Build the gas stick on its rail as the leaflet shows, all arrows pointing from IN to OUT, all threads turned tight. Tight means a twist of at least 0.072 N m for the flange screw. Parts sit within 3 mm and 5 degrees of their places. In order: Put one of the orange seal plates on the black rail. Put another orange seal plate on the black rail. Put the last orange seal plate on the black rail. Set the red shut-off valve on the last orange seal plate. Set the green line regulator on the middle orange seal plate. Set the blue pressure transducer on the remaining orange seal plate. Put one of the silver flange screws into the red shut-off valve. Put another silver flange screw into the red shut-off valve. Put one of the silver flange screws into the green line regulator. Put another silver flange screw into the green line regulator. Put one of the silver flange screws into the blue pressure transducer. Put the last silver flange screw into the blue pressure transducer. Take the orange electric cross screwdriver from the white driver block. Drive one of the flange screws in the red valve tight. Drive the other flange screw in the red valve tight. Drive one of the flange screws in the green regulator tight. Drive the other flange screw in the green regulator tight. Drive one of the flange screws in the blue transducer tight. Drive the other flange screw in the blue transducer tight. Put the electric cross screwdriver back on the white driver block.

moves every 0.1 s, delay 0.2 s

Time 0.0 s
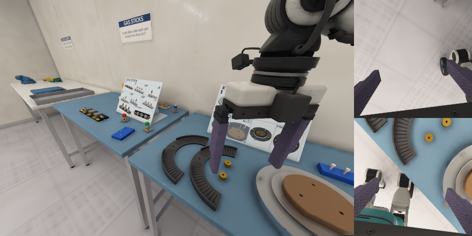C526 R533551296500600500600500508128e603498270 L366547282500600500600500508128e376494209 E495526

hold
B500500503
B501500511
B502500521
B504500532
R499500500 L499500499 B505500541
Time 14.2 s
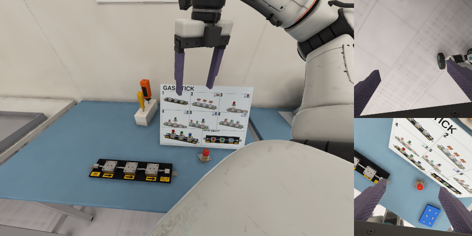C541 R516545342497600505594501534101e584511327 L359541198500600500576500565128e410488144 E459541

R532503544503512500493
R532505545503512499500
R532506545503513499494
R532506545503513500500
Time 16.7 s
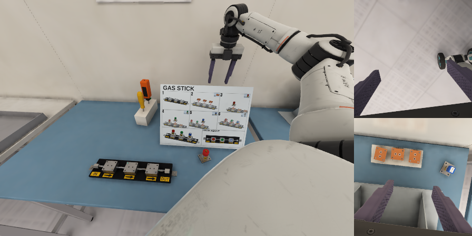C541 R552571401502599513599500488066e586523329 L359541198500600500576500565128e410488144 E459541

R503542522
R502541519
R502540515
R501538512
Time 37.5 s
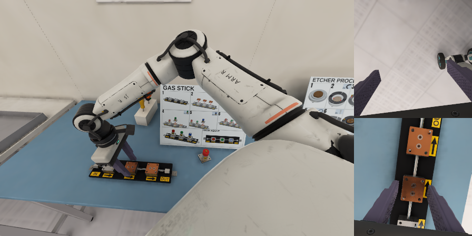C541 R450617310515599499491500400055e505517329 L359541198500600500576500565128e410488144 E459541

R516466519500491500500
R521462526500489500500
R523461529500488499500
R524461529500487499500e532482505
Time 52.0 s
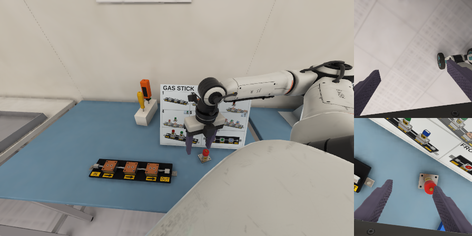C541 R524606322498600500595502531078e601537319 L359541198500600500576500565128e410488144 E459541

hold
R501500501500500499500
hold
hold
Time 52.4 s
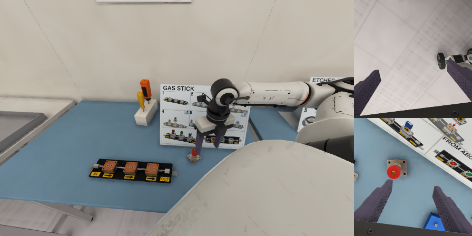C541 R529607323500600500594500534081e604540316 L359541198500600500576500565128e410488144 E459541

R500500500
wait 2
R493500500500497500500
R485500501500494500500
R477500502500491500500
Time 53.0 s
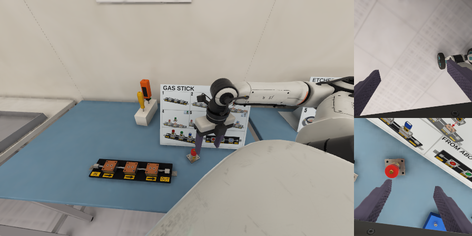C541 R529606323500600500594500534081e603539317 L359541198500600500576500565128e410488144 E459541

R474500502500489501500
R478500501500491501500
R485500500500494500500
R493500500500497500500
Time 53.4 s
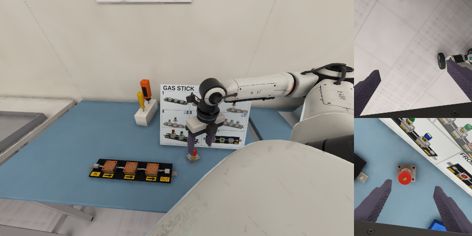C541 R518607324500600500588500548081e593532326 L359541198500600500576500565128e410488144 E459541

R498500500
hold
R500500500
R500501500500500500487
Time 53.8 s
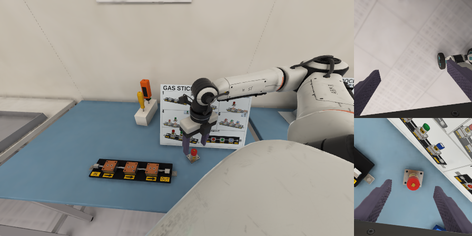C541 R516607324500600500587500550081e591530328 L359541198500600500576500565128e410488144 E459541

R500507500
R500515500500500500483
R500522501
R500527501
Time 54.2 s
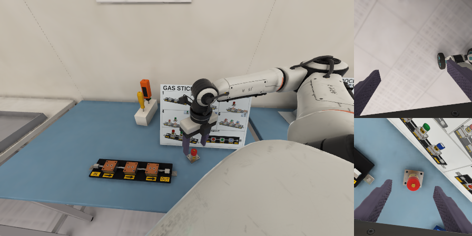C541 R516609324500600500587500550064e590531328 L359541198500600500576500565128e410488144 E459541

R500528500
R500525500
R500520500
R500514500e498507502
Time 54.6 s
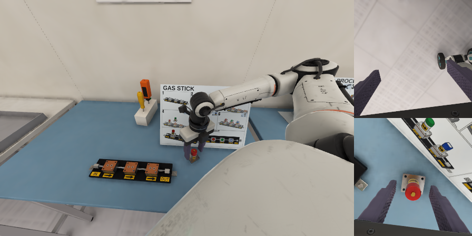C541 R516620324500600500587500550064e588533330 L359541198500600500576500565128e410488144 E459541

R500507500
hold
R500500500
R500500500500500500480
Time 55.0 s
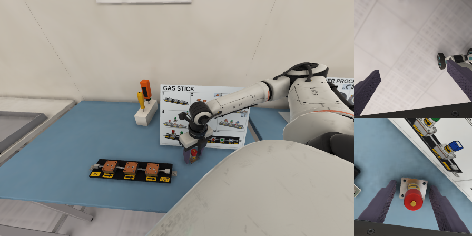C541 R516626324500600500587500550064e587535330 L359542198500600500576500565128e410488144 E459541

hold
hold
hold
hold
hold
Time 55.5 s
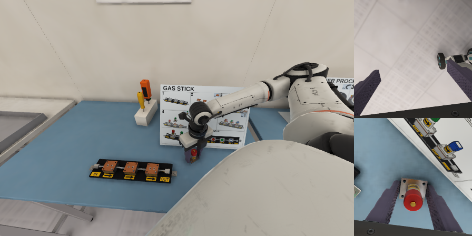C541 R516626324500600500587500550048e587535330 L359542198500600500576500565128e410488144 E459541

R500500499500500500494
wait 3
R500490500
R496480500500501501500
R482474500500505501500
R467474498500509500500
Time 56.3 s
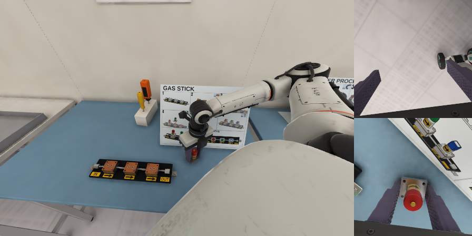C541 R515622324499600500587501549048e588534330 L359542198500600500576500565128e410488144 E459541

R456479498500511499500
R452486497500511500500e445483519
R451490497500510501500
R450491497500509501500
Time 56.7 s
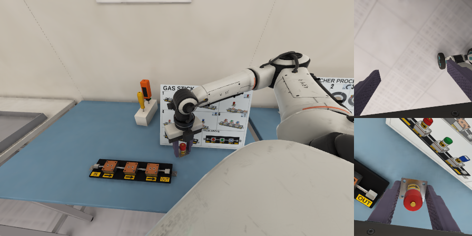C541 R495612323500600500594500534048e569527338 L359541198500600500576500565128e410488144 E459541

R450493497500509501500
R450494497500509501500
R450494497500509501500
R450493497500509501500e452495495
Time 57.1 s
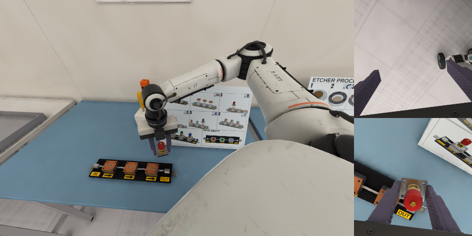C541 R473609322500600500598500520048e546524342 L359541198500600500576500565128e410488144 E459541

R450493497500509501500e454495492
R450493498501509501500
R451494498501509501500
R451494498500509501500
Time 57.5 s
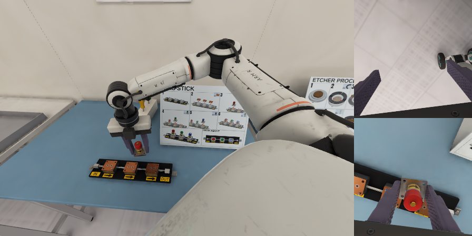C541 R453607321500600500600500508048e524523339 L359541198500600500576500565128e410488144 E459541

R454494498500508501500
R460494498501507501500
R470496499501505501500
R480497500500503501500
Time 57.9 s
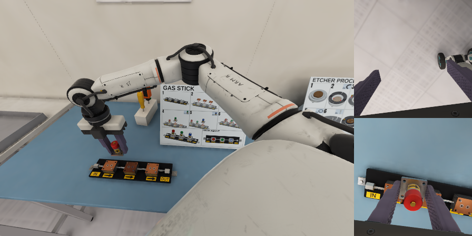C541 R431604320500600500600500494048e506525331 L359541198500600500576500565128e410488144 E459541

R491498501500502501500
hold
R500499501
hold
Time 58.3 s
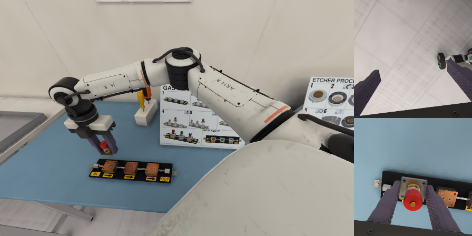C541 R428604320500600500600500491048e502525329 L359541198500600500576500565128e410488144 E459541

R500500498
R500504491
R499509483
R499516480
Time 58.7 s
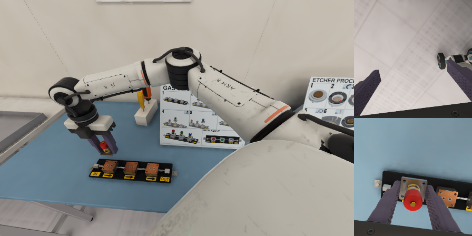C541 R427605319499600500600501491048e501525328 L359541198500600500576500565128e410488144 E459541

R499521483
R499519490
R500513497
R500510500
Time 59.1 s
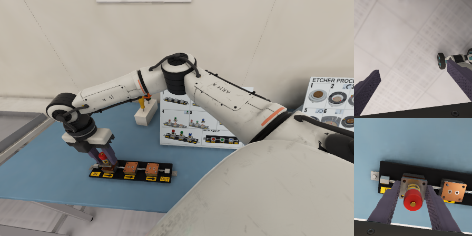C541 R427613312500600500600500492048e499529327 L359541198500600500576500565128e410488144 E459541

R500508500
R500504500
R500501500
hold
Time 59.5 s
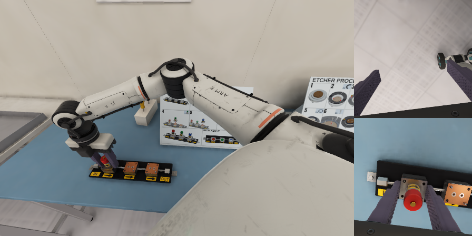C541 R427617312500600500600500491048e499531327 L359541198500600500576500565128e410488144 E459541

hold
R500500500500500500515
hold
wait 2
R500495500
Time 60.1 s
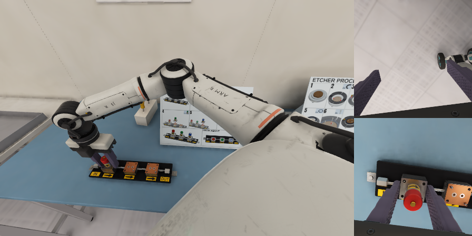C541 R427617312500600500600500491063e498531327 L359541198500600500576500565128e410488144 E459541

R500485500
R500474500e501483499
R500466500
R505463502
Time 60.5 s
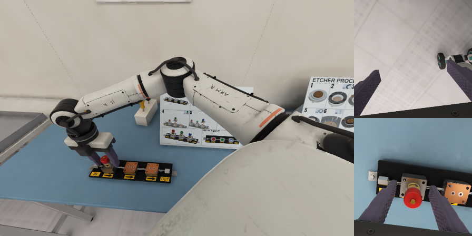C541 R427610312499600500600501491063e499527327 L359541198500600500576500565128e410488144 E459541

R513465506500501499500
R524473513500501499503
R536485519
R544495523500501500500
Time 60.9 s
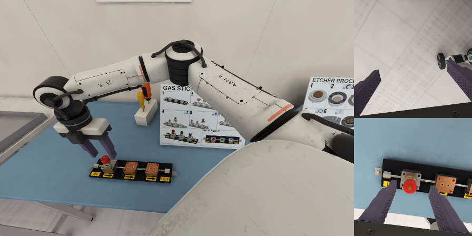C541 R431597314500600500600500491063e506519330 L359541198500600500576500565128e410488144 E459541

R547501523
R547503522
R547504521500501499500e546499512
R547505519500501499503e547501509
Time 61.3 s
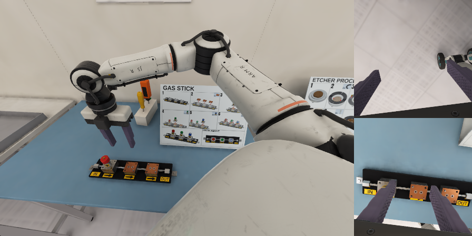C541 R450595323499600501599501490066e527518338 L359541198500600500576500565128e410488144 E459541

R548505516499501499500e548503506
R550505515
R550504513500501499500
R550504510
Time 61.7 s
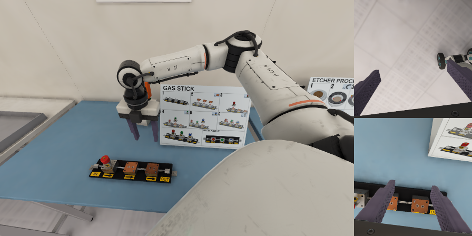C541 R472597331499600500599501488069e549520341 L359542198500600500576500565128e410488144 E459541

R550504508500501499500
R551505506500501499503
R551505505500501499500
R551504503500501499504
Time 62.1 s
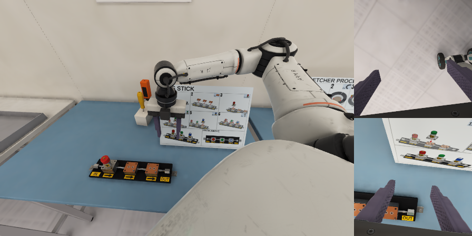C541 R494599335499600500599501487069e572525337 L359542198500600500576500565128e410488144 E459541

R551504501500501499500
R551505499500501499500
R551505497500501499500
R551504496500501499503
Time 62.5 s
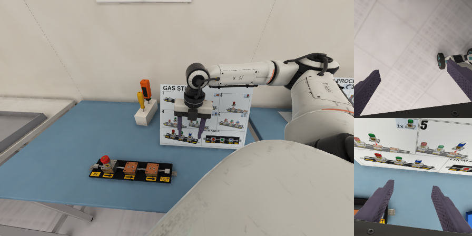C541 R517601335499600500599501486073e595533325 L359542198500600500576500565128e410488144 E459541

R551504494e537526455
R551504493500501499500e531528452
R550504492e526527449
R550505490500501499500e523519445
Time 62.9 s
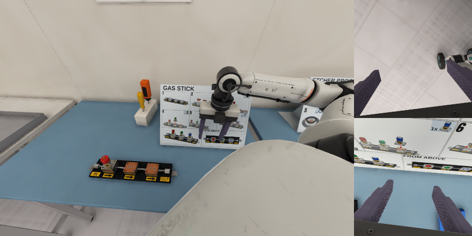C541 R542603332499600501599501484076e612545304 L359541198500600500576500565128e410488144 E459541

R551505489e519503444
R551504488499501499503e517488443
R550503487e512485444
R547503487500501499504e506494447
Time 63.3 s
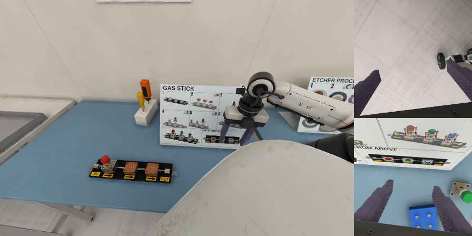C541 R562605328499600500599501483076e621548277 L359541198500600500576500565128e410488144 E459541

R544504487e502491452
R536504488500501499500e500484462
R525502491e499491474
R515501495
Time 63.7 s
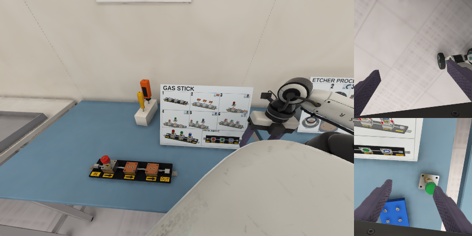C541 R582606322499600500598501482080e622543256 L359541198500600500576500565128e410488144 E459541

hold
hold
hold
R500507501500500499488
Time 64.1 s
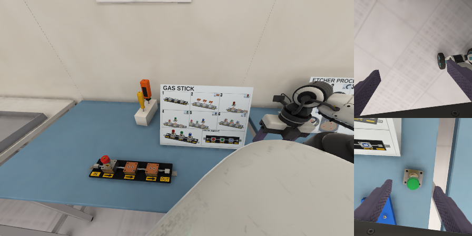C541 R587607320499600500598501482080e621543252 L359541198500600500576500565128e410488144 E459541

R501515501500500499484
R501522501500500500500
R501527500
R500528500
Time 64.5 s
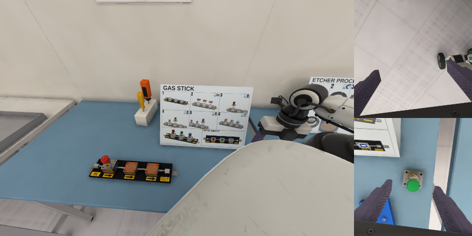C541 R587611320500600500598500482080e621543253 L359541198500600500576500565128e410488144 E459541

R500526500e501493505
R500520500e502487505
R500513500e501491505
R500506500
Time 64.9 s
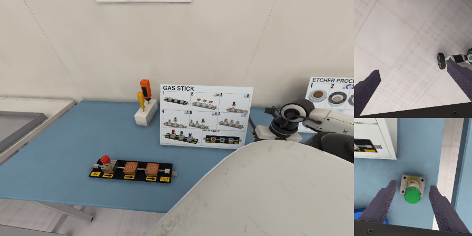C541 R588623320500600500598500482064e622540255 L359541198500600500576500565128e410488144 E459541

R500502500
hold
R500500500500500500480
hold
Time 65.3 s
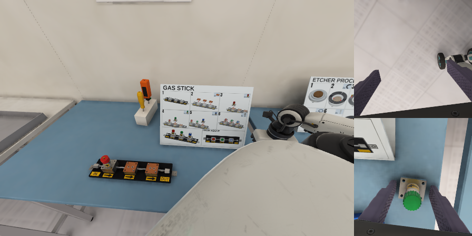C541 R588625320500600500598500482064e622539256 L359541198500600500576500565128e410488145 E459541

hold
hold
hold
hold
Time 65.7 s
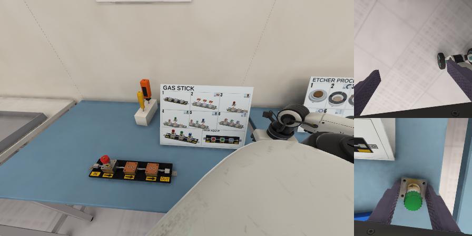C541 R588625320500600500598500482048e622539256 L359541198500600500576500565128e410488145 E459541

R500489500500502500494e501489500
R499476501500506500500e500481500 Le499500500
R492465502500516500500
R483459505500527500500
R472464509500532500500
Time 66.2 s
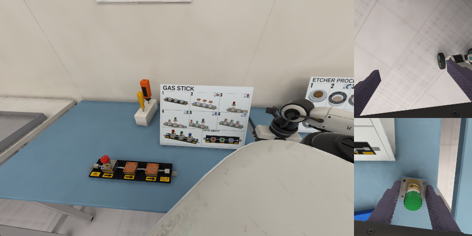C541 R586616320500600500595500469048e622534256 L359541198500600500576500565128e410488144 E459541

R462475512500532500500e501502538
R454486515500531500500e498504552
R451493516500530501500e493503558
R449498514500529501500e488501559
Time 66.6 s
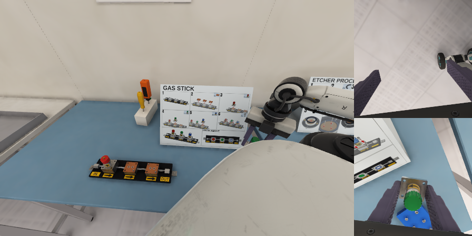C541 R568604327501600500566500425048e622534272 L359541198500600500576500565128e410488144 E459541

R447499512500528501500e482502560
R446499508500529501500e476504559
R447499506501530501500e472505555
R447499503501530501500
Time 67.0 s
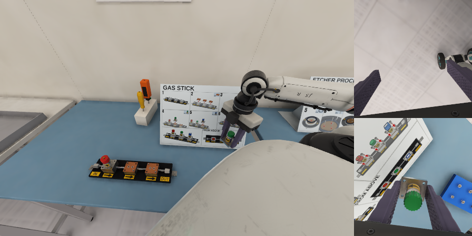C541 R547604331501600499533499406048e615535299 L359541198500600500576500565128e410488144 E459541

R447499499500530501500
R447500496500530500500
R446500494500530500500
R447499491501530501500
